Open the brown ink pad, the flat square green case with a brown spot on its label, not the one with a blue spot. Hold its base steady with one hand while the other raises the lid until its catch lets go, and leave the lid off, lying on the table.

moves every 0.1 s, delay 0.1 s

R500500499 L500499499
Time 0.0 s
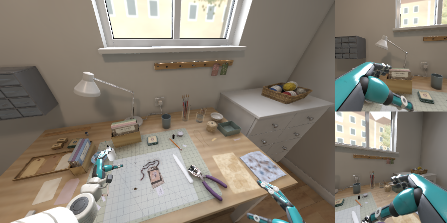C533 R553574280447545572560459569063t510492581i514569582m503570583r492570580l481569568e553582192 L452590319544542579570540440063t510508581i514431582m503430583r492430580l481431568e436572230

R500500500500499498500 L504497509500503504500
R499500502499497495500 L510492525500508510500
R499501505498495492500 L514489535500511513500
R500501506498495491500 L515488538500512514500
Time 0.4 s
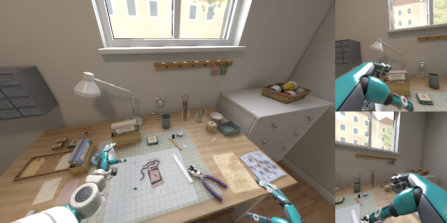C533 R552574281447548570556457571063t510492581i514569582m503570583r492570580l481569568e555581193 L455588326546546576561546435063t510508581i514431582m503430583r492430580l481431568e431571237

R500502505498495492500 L516488538500512514500
R500501504498495492500 L516488537501512514500
R500501503498495492500 L516487537501512515500
R500501503498495492500 L516487537500513515500
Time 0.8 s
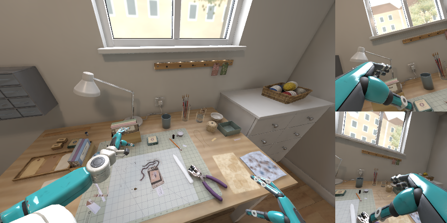C533 R553575283449557564544453577063t510492581i514569582m503570583r492570580l481569568e561579195 L462583342548556568538557427063t510508581i514431582m503430583r492430580l481431568e424565259

R500501504499495492500 L516488535500513514500
R500501504499495492500 L515488532501512514500
R500501504498495492500 L511489526501512515500
R500501504498494492500 L508492519500512515500
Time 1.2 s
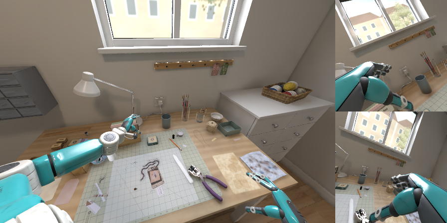C533 R552576285451564559533451581063t510492581i514569582m503570583r492570580l481569568e565577198 L468579356546566559511562423063t510508581i514431582m503430583r492430580l481431568e425555277

R499501504498494492500e515490509 L506494512500512514500
R500501503498495492500e514490509 L504495507501512514500
R500501503499495492500e513491509 L503496504501512514500
R500501504499495492500e513490510 L502497503500512515500
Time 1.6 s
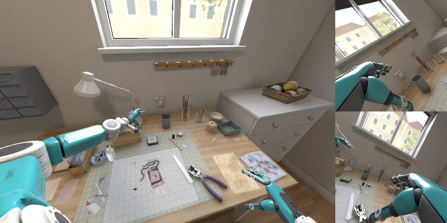C533 R552577287455572553520450584063t510492581i514569582m503570583r492570580l481569568e571574201 L470577362541575552483562423063t510508581i514431582m503430583r492430580l481431568e428549285

R500501504498495492500e511490511 L502497502500512515500
R500501504498495492500e509491511 L502497501500512514500
R499501504498495492500e510490511 L502498500500512514500
R499501503498495491500e509491511 L501499499501512515500
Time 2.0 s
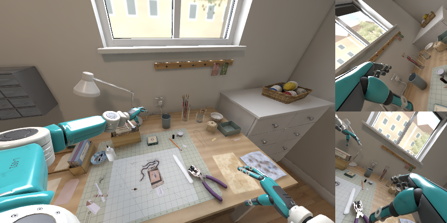C533 R552578289459577548509451586063t510492581i514569582m503570583r492570580l481569568e575570205 L471577363534582546461557428063t510508581i514431582m503430583r492430580l481431568e429543289

R500501503499495492500 L501499499501512515500e506499506
R500501504499495492500e507491511 L501499499500512514500
R499502504498495492500e507491512 L500500499499512515500
R499502504498495492500e506492512 L501498499500512515500
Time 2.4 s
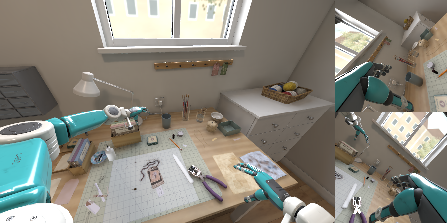C533 R552579292467584543495453588063t510492581i514569582m503570583r492570580l481569568e579566209 L471577364522589541435544439063t510508581i514431582m503430583r492430580l481431568e431541291

R500502504498495492500e506492512 L502498498500512514500
R500501503498495492500e506490512 L502498498500512514500
R500501503498495492500 L501499498501512514500
R499501504498495492500e503492512 L502499498501512514500
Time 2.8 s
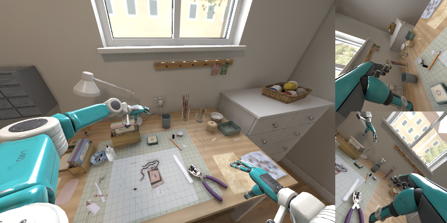C533 R552580294473588539485457589063t510492581i514569582m503570583r492570580l481569568e581562213 L471576363511592538419530450063t510508581i514431582m503430583r492430580l481431568e434540293

R499501504499495492500e503491512 L502499498500512515500
R499501503499495492500e503491513 L501499498500512515500
R499501503498495492500 L501499498500512514500
R500501504498495492500e503490513 L501499498500512514500
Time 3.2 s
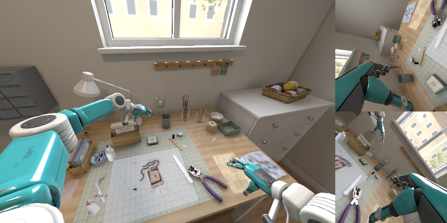C533 R552581296482592534472462588063t510492581i514569582m503570583r492570580l481569568e583559218 L471577363496592538406509468063t510508581i514431582m503430583r492430580l481431568e437539296

R500501502499496494500e503490510 L502499498501509511500
R500500500
L501498497500501501500
L500498497
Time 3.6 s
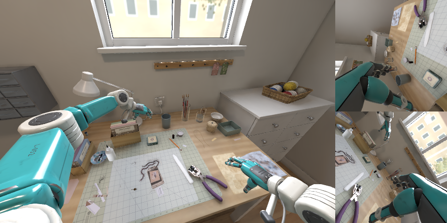C533 R552581297487594532465466587063t510492581i514569582m503570583r492570580l481569568e584556221 L471576363489591539402497478063t510508581i514431582m503430583r492430580l481431568e440539298

hold
hold
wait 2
R500499497 L501499496
hold
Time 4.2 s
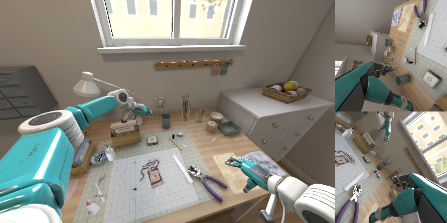C533 R552581297487594532465465587063t510492581i514569582m503570583r492570580l481569568e584556221 L471576363489591539402497478063t510508581i514431582m503430583r492430580l481431568e440539298

hold
hold
L501498498
R500499498
Re500502502 Le502504502
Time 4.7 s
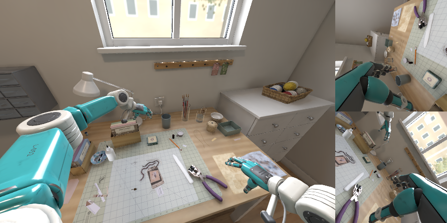C533 R552581297487594532465465587063t510492581i514569582m503570583r492570580l481569568e584556221 L471576363489591539402497478063t510508581i514431582m503430583r492430580l481431568e439539298

Re501505503 Le502506502
Re502507504 Le502508502
R500498498e502508504 L500498498e502510502
Re502510504 Le502512502
